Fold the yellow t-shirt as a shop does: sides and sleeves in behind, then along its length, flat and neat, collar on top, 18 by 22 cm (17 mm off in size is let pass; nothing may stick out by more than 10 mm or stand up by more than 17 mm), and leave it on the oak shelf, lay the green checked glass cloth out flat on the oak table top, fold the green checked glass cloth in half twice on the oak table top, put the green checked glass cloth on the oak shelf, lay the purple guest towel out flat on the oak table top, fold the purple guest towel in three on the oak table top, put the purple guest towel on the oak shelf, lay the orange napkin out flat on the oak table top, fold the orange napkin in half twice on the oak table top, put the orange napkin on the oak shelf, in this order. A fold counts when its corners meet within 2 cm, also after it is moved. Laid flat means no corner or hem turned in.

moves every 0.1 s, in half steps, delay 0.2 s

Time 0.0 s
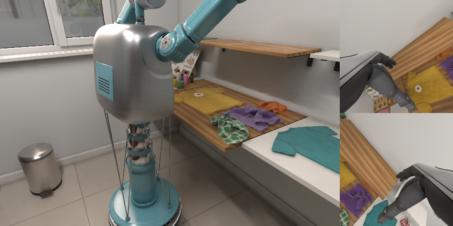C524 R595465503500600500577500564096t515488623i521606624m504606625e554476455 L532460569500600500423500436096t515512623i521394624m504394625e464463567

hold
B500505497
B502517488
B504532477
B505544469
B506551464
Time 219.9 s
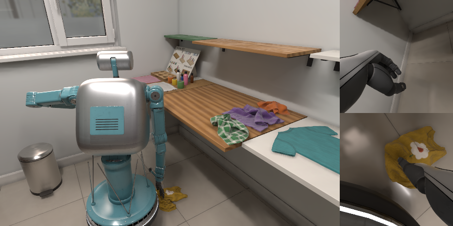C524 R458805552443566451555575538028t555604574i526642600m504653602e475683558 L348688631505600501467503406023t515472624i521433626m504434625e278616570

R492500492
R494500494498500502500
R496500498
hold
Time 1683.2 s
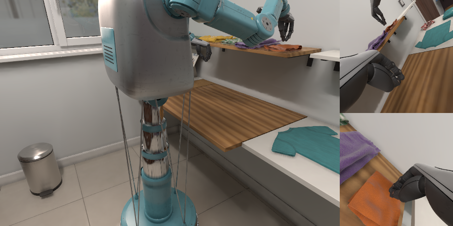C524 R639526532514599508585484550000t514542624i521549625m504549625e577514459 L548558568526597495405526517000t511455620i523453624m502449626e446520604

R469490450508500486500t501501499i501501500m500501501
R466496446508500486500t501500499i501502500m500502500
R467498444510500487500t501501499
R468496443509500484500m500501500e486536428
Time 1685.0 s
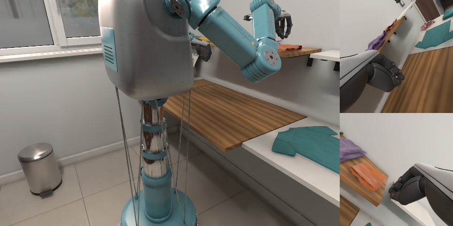C524 R621521500543587525575450544000t513540623i522548625m504550625e568535421 L548558568526597495405526517000t511455621i523453624m502449626e446520604

R487518527504500493500i500513499m500514500
R484522532505502491500t501493500i499509499
R482524536505502491500t501498500
R481526537505502491500i499502500
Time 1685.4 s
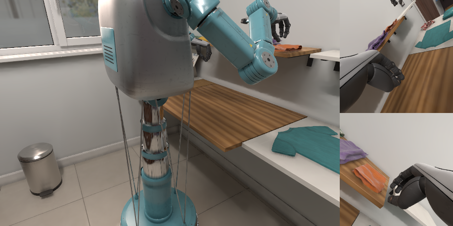C524 R620523504546585527573447543021t513527624i523565626m504563626e566538422 L548558568526597495405526517000t511455621i523453624m502449626e446520604

R483526538506500490500
R488524537505500491500
R492520534504500493500t501501500
R495516532503500495500i499499499
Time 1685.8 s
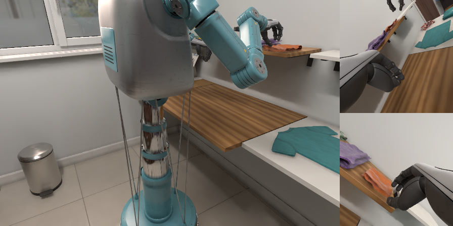C524 R616528512552580530570440540028t514525624i522568626m504567625e561543427 L548558568526597495405526517000t511455621i523453624m502449626e446520604

R500514532503500495500
R503512532503500495500t501501501
R501512531503500495500
R500512528502500497500
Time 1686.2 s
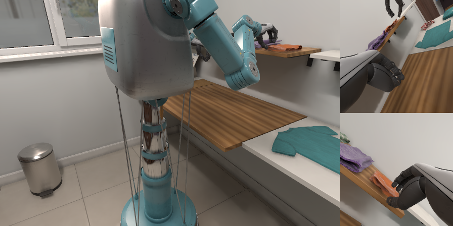C524 R615532519555577532567436539026t515526624i521567625m504567625e558546432 L548558568526597495405526517000t511455621i523453624m502449626e446520604

R500512523502500497500i500500501e496500514
R500506516
R499504509
hold
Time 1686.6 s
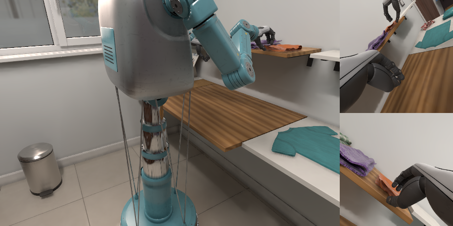C524 R615534525558575533565434537026t515527625i521567625m504567625e556547436 L548558568526597495405526517000t511455621i523453624m502449626e446519604

R502500501
hold
hold
R502500501
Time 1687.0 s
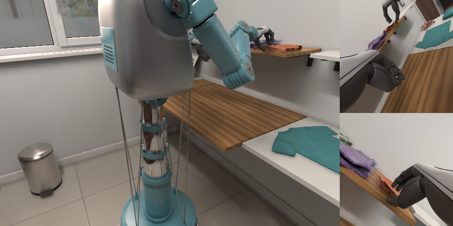C524 R615535526558575533565433537025t515527625i521567626m504567625e556547437 L548558568526597495405526517000t511455621i523453624m502449626e446519604

R503500502
R509502505
R512502507
R516502509
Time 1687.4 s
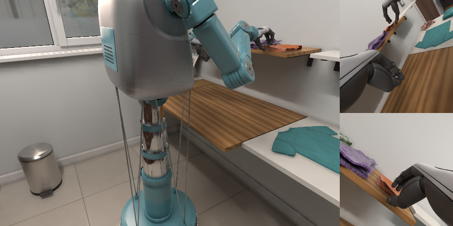C524 R616535527558575533565433537025t515527625i521567626m504567625e556547437 L548558568526597495405526517000t511455621i523453624m502449626e446519604

R517502510
R516500512
R519504511t500502499
R523506513t501505499
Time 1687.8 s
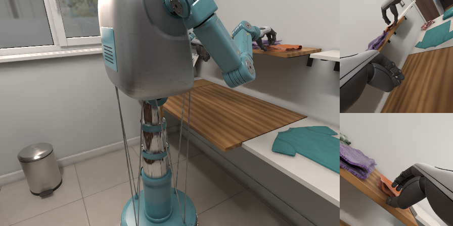C524 R619534528558575533565433537029t515523625i521567626m504567625e557546439 L548558568526597495405526517000t511455621i523453624m502449626e446519604

R525510512t502508499
R526514510t503512498
R529516510t504516498
R532518512t505519498
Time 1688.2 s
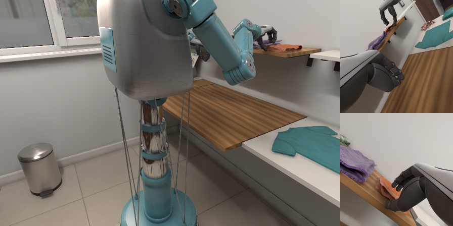C524 R620533530557575533565434538037t512515625i521567626m504567625e559544441 L547558568526596496405526517000t511455621i523453624m502449626e446519604

R532520512t505523497
R532522512t506527497
R532522512t507530496
Rt508533495
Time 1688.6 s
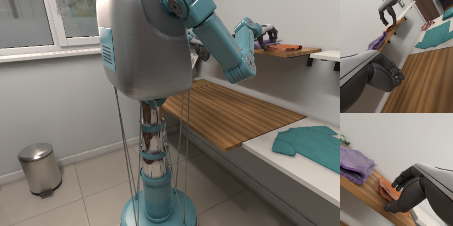C524 R621533530556576532566435538041t512511625i521567626m504567625e560543442 L547557568526596496405526517000t511455621i523453624m502449626e446519604

Rt508536494
Rt509539492
Rt509541491
Rt510543490
R531520511t510543489
R529520510t510543488
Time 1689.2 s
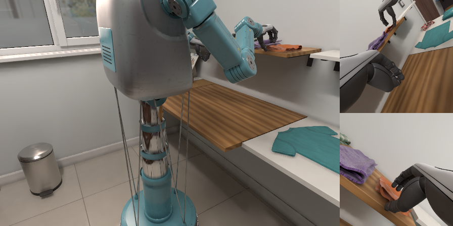C524 R621533530555577532567436539040t512512625i521567626m504567625e560543443 L547557567526596496405526517000t511455621i523453624m502449626e446519604

R524518507t510543487
R517518503t510543487
R511514502
R504508500t510538486
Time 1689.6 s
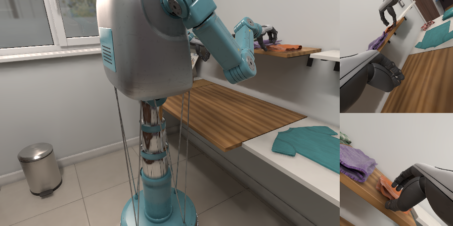C524 R620534530555577531567437539035t513517625i521567626m504567625e560544442 L547557568526596496405526517000t511455621i523453624m502449626e446519604

R503502499t509535487
R498496499e496504486
R497490501t507529488e501500491
R494498499t497487505
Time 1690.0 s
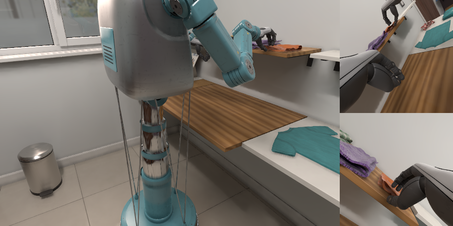C524 R618536528556577532566436538023t516529623i521567626m504567625e557546439 L548558568526597496405526517000t511455621i523453624m502449626e446519604

R493496496t493474511
R497496498t493474510
Rt496485504
Rt498493501
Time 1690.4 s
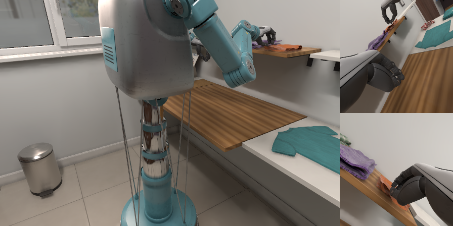C524 R618534528558575533565433537010t519542620i521567626m504567625e557546438 L548558568526597495405526517000t511455621i523453624m502449626e446519604

hold
hold
hold
R503500502
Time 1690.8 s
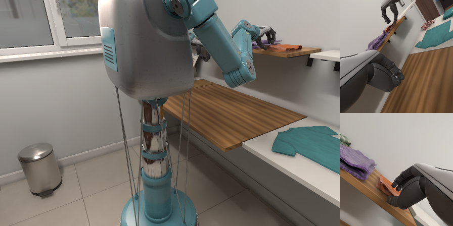C524 R618534528558575533565433537025t515527624i521567626m504567625e557546438 L548558568526597495405526517000t511455621i523453624m502449626e446519604

R508500502
R511500504
R512502507
R512502507
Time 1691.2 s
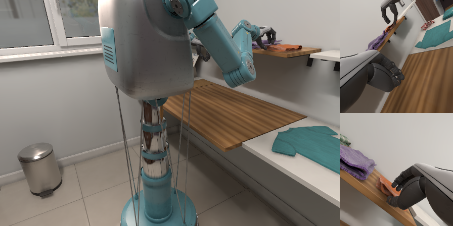C524 R618534528558575533565433537025t515527624i521567626m504567625e558546439 L548558568526597495405526517000t511455621i523453624m502449626e446519604

R510502506
R507504504
R505504503
hold
